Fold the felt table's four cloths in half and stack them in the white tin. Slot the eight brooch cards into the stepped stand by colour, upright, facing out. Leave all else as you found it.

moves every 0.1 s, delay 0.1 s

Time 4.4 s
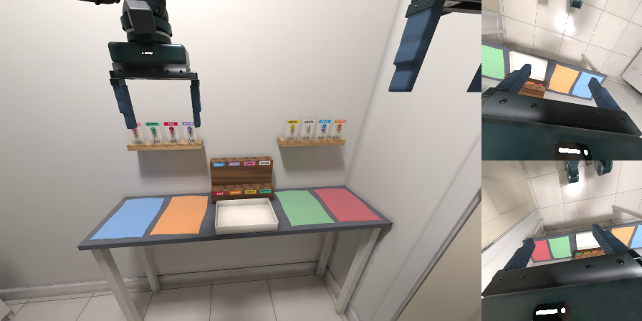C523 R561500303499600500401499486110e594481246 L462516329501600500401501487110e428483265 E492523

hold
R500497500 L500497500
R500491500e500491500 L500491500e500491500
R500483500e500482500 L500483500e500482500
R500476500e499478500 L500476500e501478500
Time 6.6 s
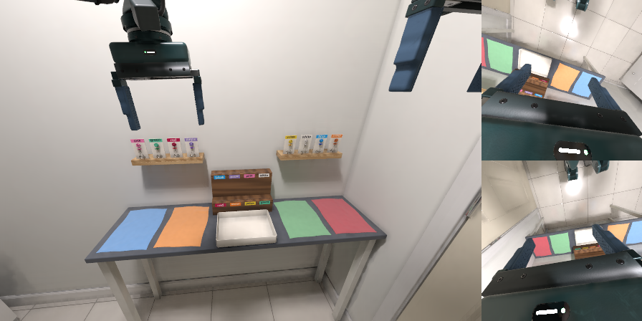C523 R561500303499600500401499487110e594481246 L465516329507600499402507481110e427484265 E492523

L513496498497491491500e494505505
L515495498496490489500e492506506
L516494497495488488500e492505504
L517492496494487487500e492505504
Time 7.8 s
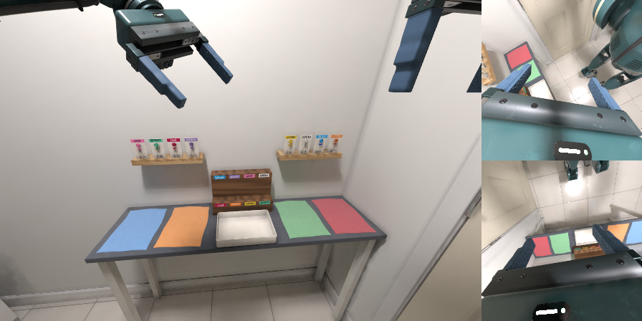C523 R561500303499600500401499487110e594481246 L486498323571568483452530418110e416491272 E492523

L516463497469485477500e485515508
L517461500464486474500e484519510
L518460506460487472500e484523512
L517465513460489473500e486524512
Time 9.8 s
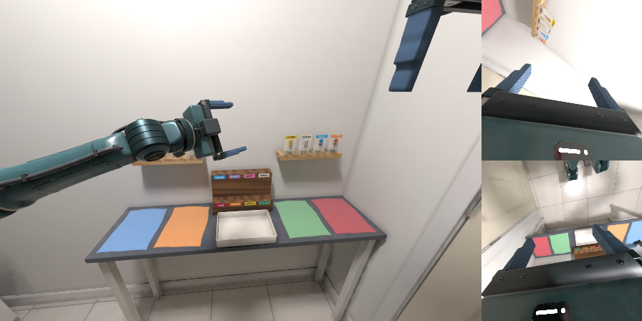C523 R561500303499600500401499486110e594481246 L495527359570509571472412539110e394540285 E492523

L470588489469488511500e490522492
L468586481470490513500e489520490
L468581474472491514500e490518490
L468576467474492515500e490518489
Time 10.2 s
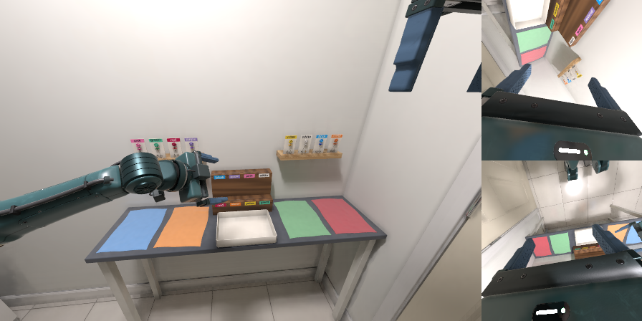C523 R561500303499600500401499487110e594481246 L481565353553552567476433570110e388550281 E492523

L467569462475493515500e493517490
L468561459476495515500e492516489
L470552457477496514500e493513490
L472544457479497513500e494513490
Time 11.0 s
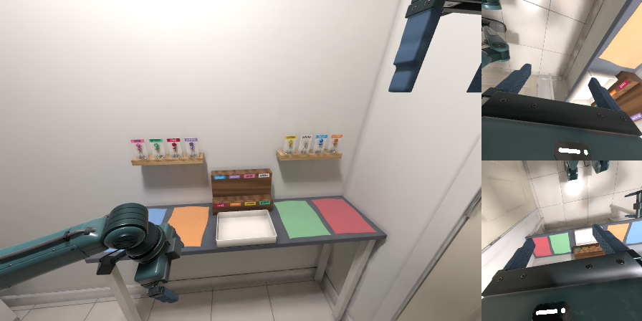C523 R561500303499600500401499487110e594481246 L456609316515597521484481597110e381564271 E492523

L482515471488500508500e497504494
L486511475490501507500e498506495
L488508480492501506500
L491505486494500504500
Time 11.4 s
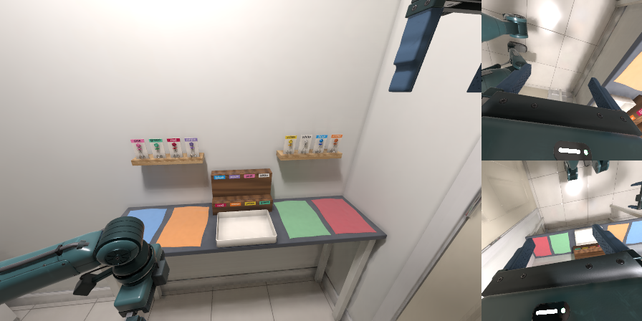C523 R561500303499600500401499487110e594481246 L449615304504600505487496599110e380566268 E492523

L494504490496500503500
hold
hold
L500500500
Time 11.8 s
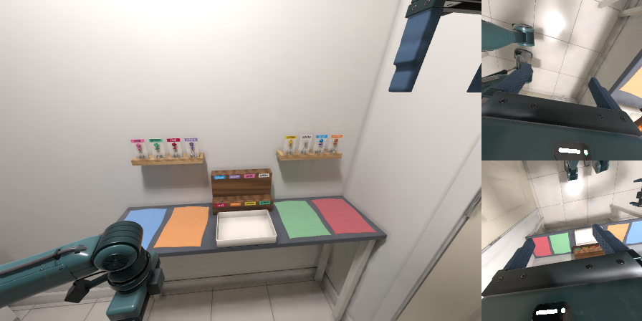C523 R561500303499600500401499487110e594481246 L446617300500600500487500599110e379567267 E492523

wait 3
R500500501500501502500
R501501503501503505500
R502503506503506509500
R502504509504509513500e514509495
R503503512504511517500e516511493
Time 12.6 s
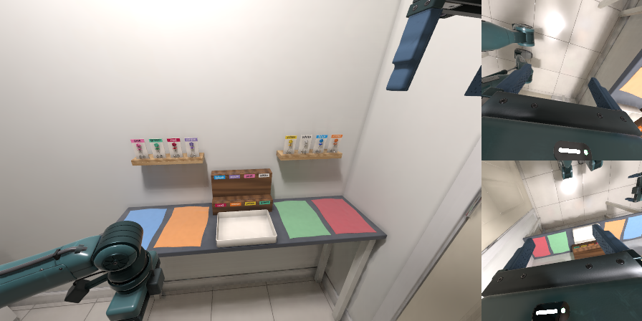C523 R562501304492600502401492491110e596483245 L446617300500600500487500599110e379567267 E492523

R503502515504514522500e520515493
R504501519504517527500e525519493
R505499522503520531500e527524493
R506496525500522535500e528528494
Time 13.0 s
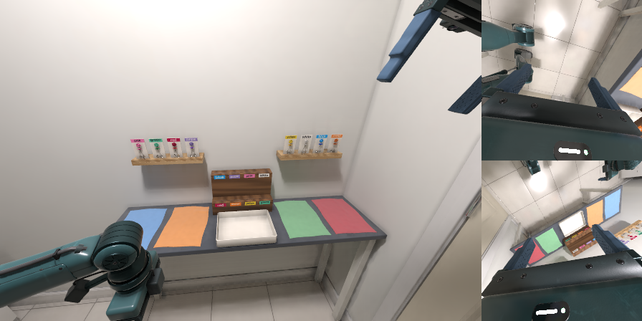C523 R563502311462592513409461511110e605489242 L446617300500600500487500599110e379567267 E492523

R508492528498523539500e529532496
R512490532495524543500e529537497
R517489535491523547500e528541500
R522489539487523550500e526544503
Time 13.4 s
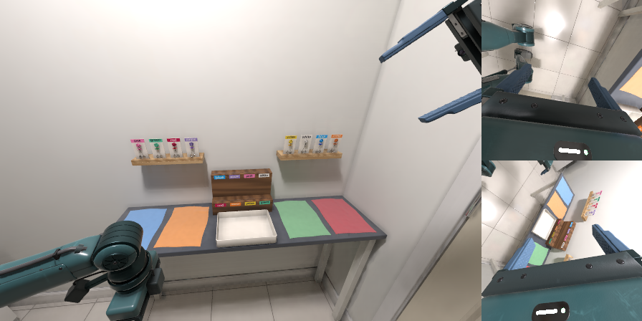C523 R567499323425557532455419538110e618503240 L446617300500600500487500599110e379567267 E492523

R527492543483522552500e523547506 L500500500
R530498546479519554500e519550511
R532506549475516556500
R530516552472512555500
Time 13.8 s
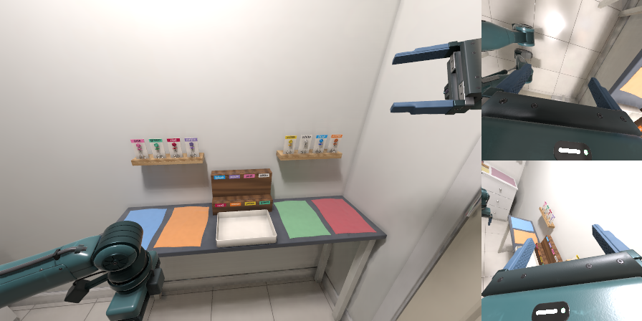C523 R578496342415501552537430561110e628523243 L446617300500600500487500599110e379567267 E492523

R525528554470509554500e506549523
R516539555468507552500
R504548554466504550500e497543528
R492558552465501547500e492539530
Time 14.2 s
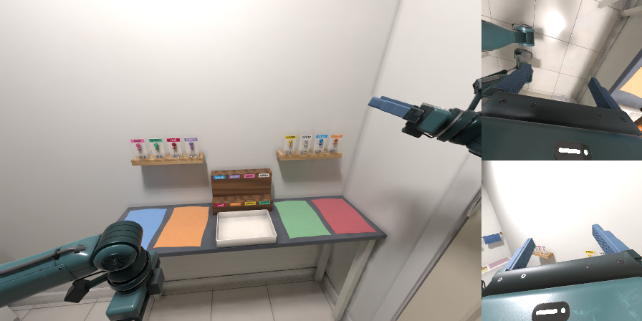C523 R588508365439468572573511567110e630545253 L446617300500600500487500599110e379567267 E492523

R477561546466499542500
R465563538465498538500
R457562530466497533500
R451558521469497528500
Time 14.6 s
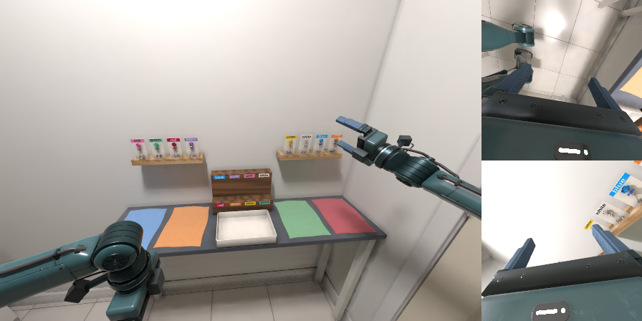C523 R579535385458477588540583540110e625560267 L446617300500600500487500599110e379567267 E492523

R447554513470497523500
R448549506473496518500
R452539501477496514500e485507520
R457534497480497511500e487504517
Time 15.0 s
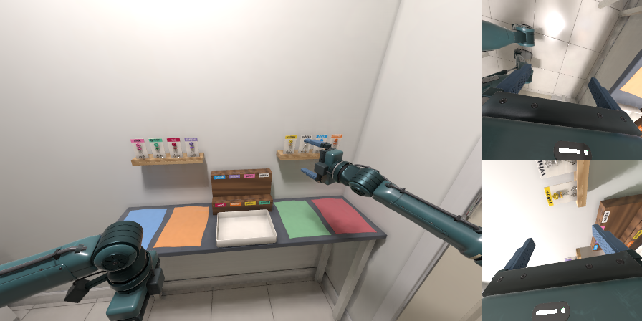C523 R556558392457503590504600499110e617569278 L446617300500600500487500599110e379567267 E492523

R465525495484498508500
R474519495488498505500
R484512497492499503500
R493505498
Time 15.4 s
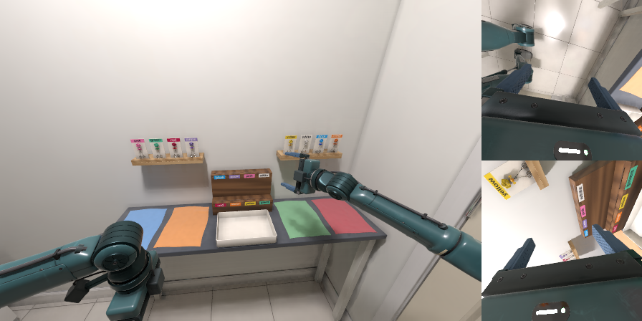C523 R540570390452519586491596474110e612571284 L446617300500600500487500599110e379567267 E492523

R497501499
hold
hold
hold
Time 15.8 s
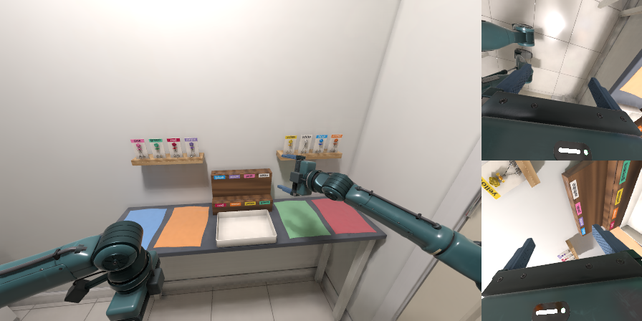C523 R538572390452521585490595471110e611572285 L446617300500600500487500599110e379567267 E492523

R499501500499499500500
R491506498496499502500
R478516493490499504500e493500508
R461526486482497505500
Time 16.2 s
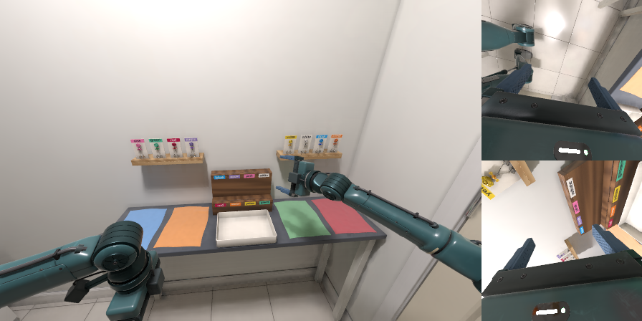C523 R535574389451524584488593466110e611572286 L446617300500600500487500599110e379567267 E492523

R446534478476496506500
R433542465471496505500e472506524
R427544451467495501500e467502527
R426544436464494497500e461500528
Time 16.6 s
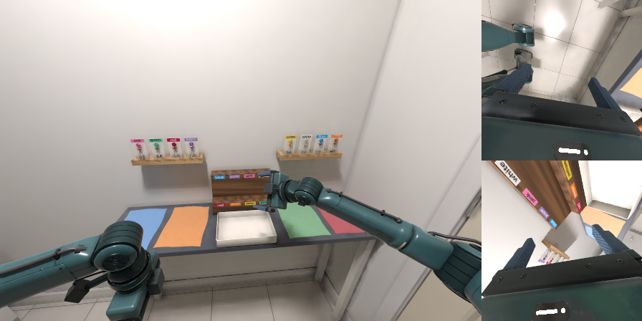C523 R510590377444550566485572433110e602574294 L446617300500600500487500599110e379567267 E492523

R433543423464494491500e458497527
R445539414466494485500e455494526
R462533413471495480500e453491523
R479527417476495476500e454489519
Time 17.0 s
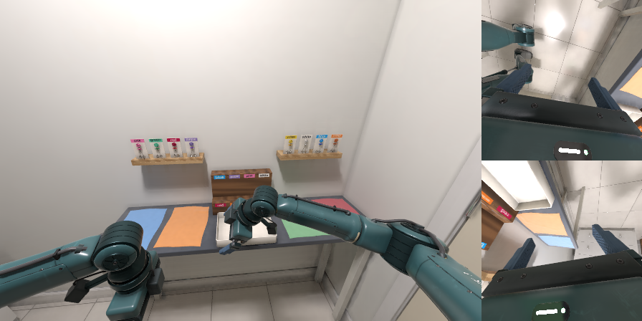C523 R483608342451583526500530405110e584573306 L446617300500600500487500599110e379567267 E492523

R493520425482495474500e457489515
R504513439488496475500e463489511
R510508454493497478500e469490507
R511505468496498483500e476493504
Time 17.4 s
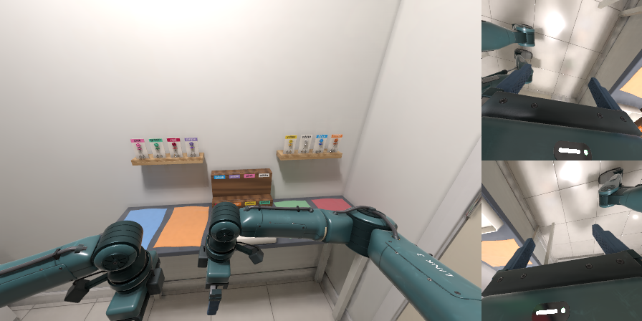C523 R481616312486599503511504401110e566568313 L446617300500600500487500599110e379567267 E492523

R508502481498499489500e486493503
R504500492499499495500e493497501
hold
hold
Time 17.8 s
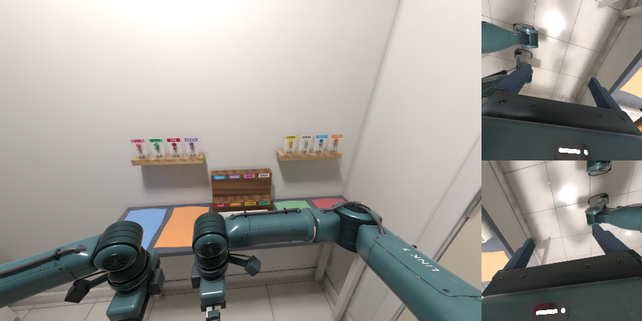C523 R484617305500600500513500401110e559566314 L446617300500600500487500599110e379567267 E492523

R499501501500500500500
B502501500
R500500500 B506504500
B511509499
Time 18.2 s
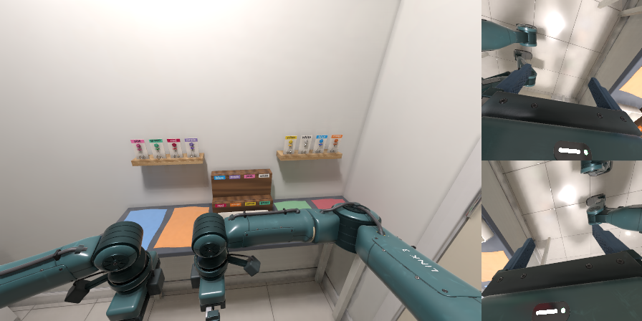C523 R483617305500600500513500401110e558566314 L446617300500600500487500599110e379567267 E492523

B517514498
B522517498
B528521498
B532524498
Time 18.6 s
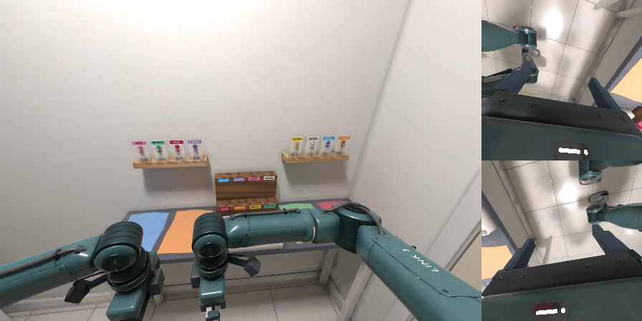C523 R484617305500600500513500401110e560566313 L446617300500600500487500599110e380567266 E492523

B536528497
B539530497
B543532496
B546535496
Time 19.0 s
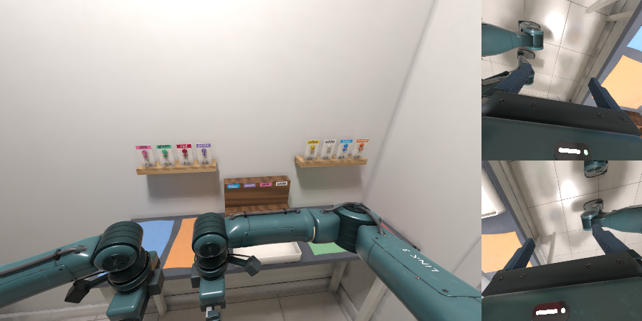C523 R484617305500600500513500401110e560566312 L446617300500600500487500599110e381567265 E492523

B547536496
B547536496
B548537496
B548537496
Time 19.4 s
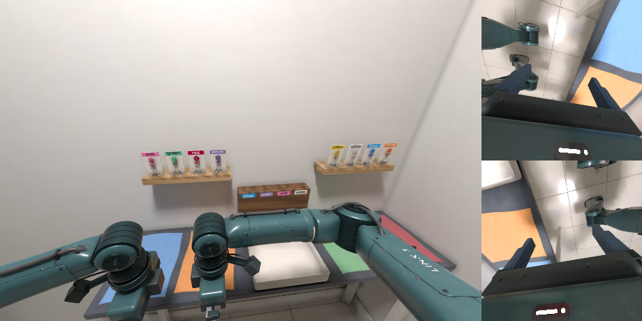C523 R483617305500600500513500401110e561566312 L446617300500600500487500599110e381567265 E492523

B548536496
B546535497
B544534497
B540531497
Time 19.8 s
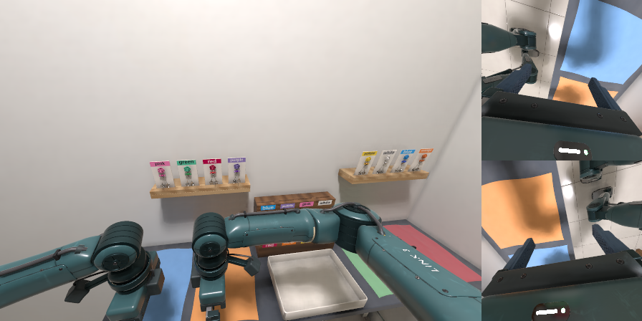C523 R484617305500600500513500401110e561566312 L446617300500600500487500599110e381567265 E492523

B537528497
B533525497
B529522497
B524519498
